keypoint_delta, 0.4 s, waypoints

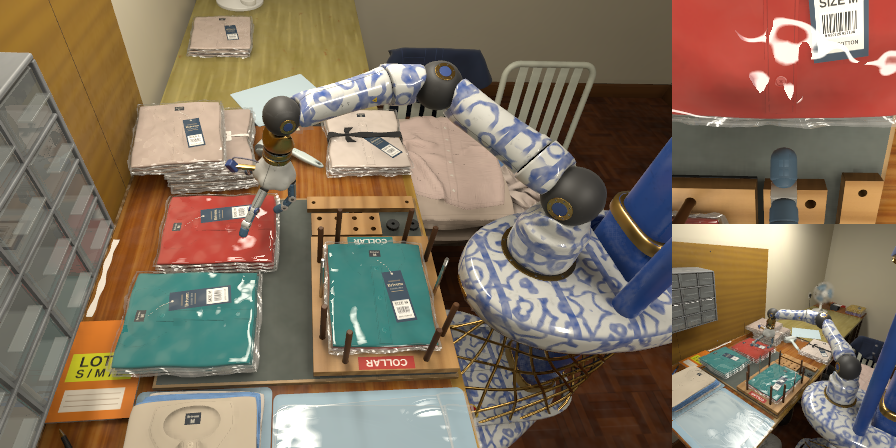R -112 749 716, -14 99 -1, 43 7 90, 142, tips 0 -111 126, 98 56 127, -13 7 146. Base. Camera 856, 4 74 67, 100 -5 0

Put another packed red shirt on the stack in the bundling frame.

R492564495544518510543486502t500501501i499500500m500500500
